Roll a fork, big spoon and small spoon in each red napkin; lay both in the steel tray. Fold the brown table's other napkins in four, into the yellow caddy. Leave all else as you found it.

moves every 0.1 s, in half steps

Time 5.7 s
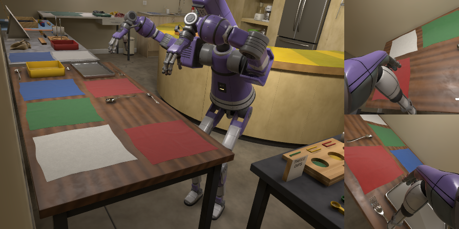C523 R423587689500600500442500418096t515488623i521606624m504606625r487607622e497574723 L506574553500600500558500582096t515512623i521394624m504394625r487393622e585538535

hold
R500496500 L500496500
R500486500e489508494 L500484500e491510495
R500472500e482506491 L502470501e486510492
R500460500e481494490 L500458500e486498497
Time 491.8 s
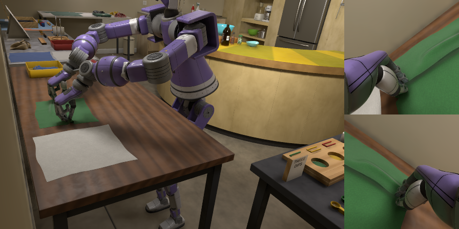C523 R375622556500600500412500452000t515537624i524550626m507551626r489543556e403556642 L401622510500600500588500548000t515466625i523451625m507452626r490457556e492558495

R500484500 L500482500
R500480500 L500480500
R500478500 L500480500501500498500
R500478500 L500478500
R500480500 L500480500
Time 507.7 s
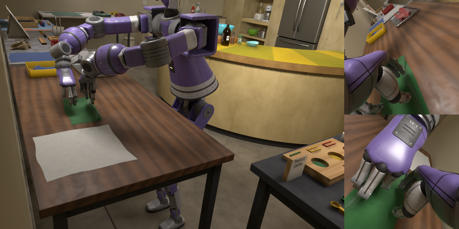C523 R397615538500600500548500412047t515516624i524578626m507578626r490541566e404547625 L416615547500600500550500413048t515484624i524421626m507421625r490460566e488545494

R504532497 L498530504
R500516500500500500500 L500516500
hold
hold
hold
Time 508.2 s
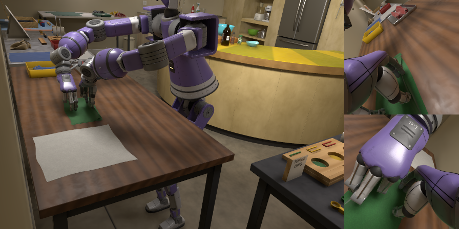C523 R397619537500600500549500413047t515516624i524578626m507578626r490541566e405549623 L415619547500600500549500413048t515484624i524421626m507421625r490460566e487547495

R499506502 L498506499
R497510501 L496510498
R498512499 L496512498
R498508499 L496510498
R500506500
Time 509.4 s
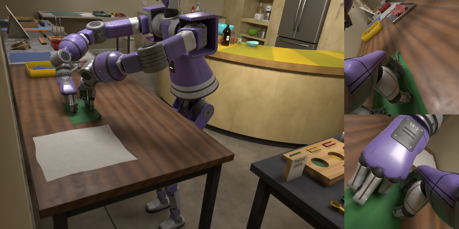C523 R397622537500600500549500413047t515516624i524578626m507578625r490541566e405552622 L415622547500600500549500413048t515484624i524422626m507422625r490460566e487549496

R500510500m500501500 L500508500
L500510500
hold
Rm499502500
L501508498
Ri500501500
Rm500502501 Lt501500501
R499508502 Li501499500
Ri500501500
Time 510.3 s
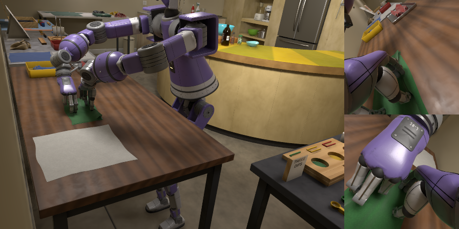C523 R397622537500600500549500413048t515515624i524578625m506578625r490541566e405552622 L415622547500600500550500413047t515484625i524422625m506422625r490460566e487550496

Lm499499500
Ri500501500
Rt500505500i500495500m500496500 Lt500495500i500505500m500505500
hold
Ri500495500m500495500 Lt500495500i500505500
Rt500504500i500495500m500496500 Lt500494499i500505500m500505500
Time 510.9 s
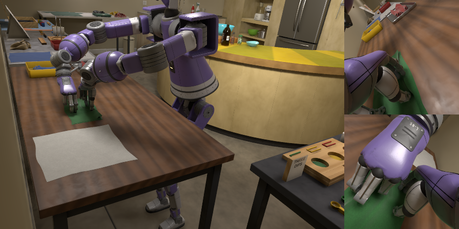C523 R397622537500600500549500413042t515518624i524574625m506575625r490541566e405552622 L415622547500600500550500413042t515483625i524426625m506426625r490460566e487549496

Rt500504500i500495500m500496500 Li500505500m500505500
Rt500504500i500495500m500496500 Lt500495500i499505500m500505500
Rt500505500i500495500m500496500 L501506498t500496500i499505500m500505500
Rt500505500i500495500m500496500 Lt500496500i500505500m500505500
Rt500505500i500494500m500496501 L499508497t500495500i500505500m500505500
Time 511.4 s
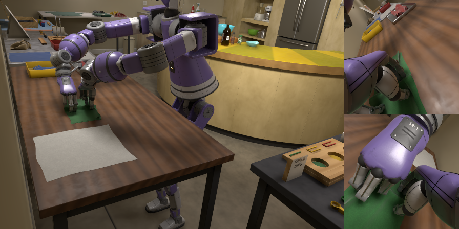C523 R397622537500600500549500413032t515521625i524568626m506568625r490541566e405552622 L415622547500600500549500413029t515477624i524432625m506434625r490460566e487550496

Rt500505500i500494500m500496501 Lt500495500i500505500m500505500
Rt500506500i500494500m500495500 L501510498t500495500i500505500m500505500
Rt500506500i500494500m500495500 Lt500495500i500506500m500505500
Rt500506500i500494500m500495500 L501508498t500494500i500506500m500505500
R499510502t500506500i500494500m500495500 Lt501494500i500506500m500505500
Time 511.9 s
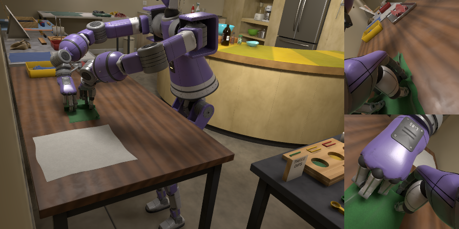C523 R397622537500600500549500413017t515528625i524560626m506561625r490541566e405552622 L414622547500600500549500413016t514471625i524439626m506441625r490460566e487550496

Rt500506500i500493500m500495500 Lt501494500i500506500m500505500
Rt500507500i500493500m500495500 Lt501493500i500506500m500506500
R499510502t500507499i500492499m500495500 Lt500493500i500507500m500506500
Rt500508499i499491498m500495500 Lt500492499i500507499m500506499
Rt500504499m500495500 Lt500491499i499508498m500507499
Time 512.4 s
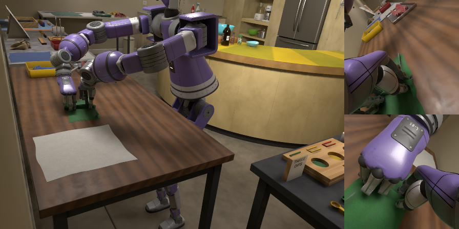C523 R397622537500600500549500413003t515534625i524550626m506553626r490541566e405552622 L414622547499600500549500413002t514465625i524448626m506448626r490460566e487550496

R500508500m500495500 Lt501495499i499503499m500502499
Rm500495500 Lt501490497i498505498m499505498r500500499
Rt501507498m500499499r500500499 Lt502484495i498508497m499507496r500500497
Rt501512497i498496499m500498498r500500497 Lt502482494i498508497m499508496
Rt501516496i498494498m500496497 Lr500500497
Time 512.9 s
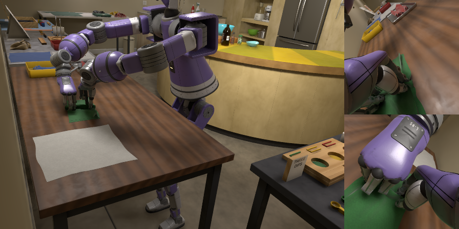C523 R397622537500600500549500413001t515534625i524549625m506550625r490541565e405552622 L414622547499600500549500413000t514465625i524452625m506449626r490460564e487550496

Rr500500497 Lr500500497
Rr500500497 Lt503483495r500500497
R500510500t501515495r500500497 Lr500500497
Ri498494497m499494497r500500497 Lr500500497
Rr500500497
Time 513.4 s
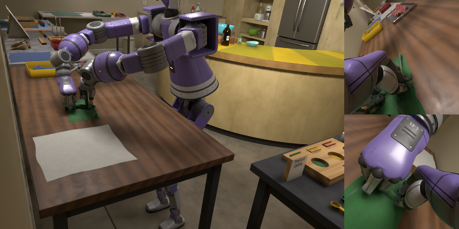C523 R397622537500600500549500413000t516535625i524549625m507551625r490541561e405552622 L414622547499600500549500413000t513464625i524452625m506449626r490460560e487550496

R502508501 Lr500499498
Rr500501497 Lr500499498
R500508500
Lr500499499
Rr499501499
R500510500 Lr500499499
Rr500501499 L503510499
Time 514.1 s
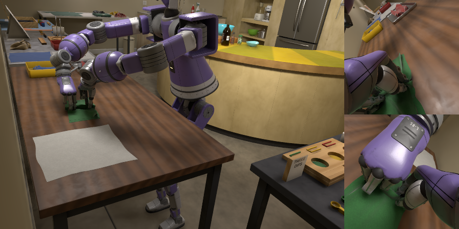C523 R397622537500600500549500413000t516536625i525549625m506550625r490543556e405552622 L414622547499600500550500413000t512464625i524452625m506449626r490457556e487550496

hold
R500508500 L504510497
hold
hold
hold
R500510500
hold
hold
R500508500
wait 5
R500506500 L504506497499502497500
R502502501 L502504496
R500498500 L502498496
R500494500 L501494498
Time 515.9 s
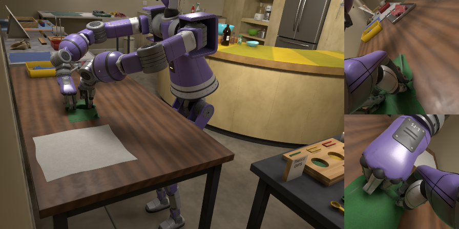C523 R397622537500600500549500413000t516536625i525549625m506550625r490543555e405552623 L414622547500600500549500413000t512463625i524453625m506449626r490457556e487549496

R500486500 L501488498i498505498
R502482501i497493498 L500484500
R502480501 L500480500
R500478500 L500478500
R500478500 L500478500
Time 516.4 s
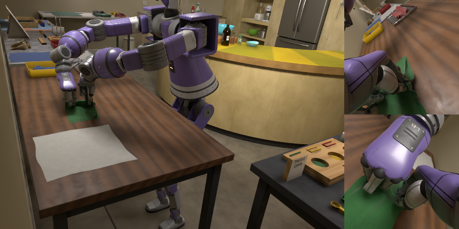C523 R397617537500600500549500413000t516536625i524549625m506550625r490543555e404549624 L414617547500600500549500413000t512463625i524453625m506449626r490457556e487547495

R500478500 L500478500
R500480500 L500480500
R500480500 L500480500
R500484500 L500484500
R502488501 L498488499
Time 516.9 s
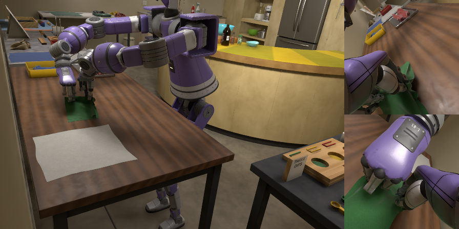C523 R397612537500600500549500413000t516536625i524549625m506550625r490543555e404546625 L414612547500600500549499413000t512463625i524453625m506449626r490457556e488544494

L498494499
hold
hold
R498492499 L500490500
R498482499 L499480502
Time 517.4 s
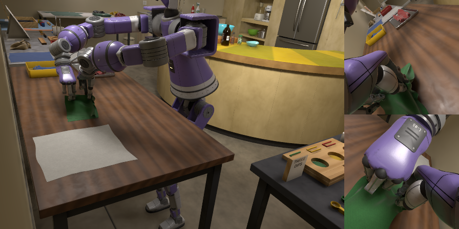C523 R397609537500600500549500413000t516536625i524549625m506550625r490543555e404545625 L414609547500600500549499413000t512463625i524453625m506449626r490457556e488544494

R496472498e498480499 L496470500e499480497
R496470498500498500500e499478497 L496464498e499478497
R496466495 L496460498502500501500e501478498
R496464495 L495462497502498501500
R495464497 L495462497
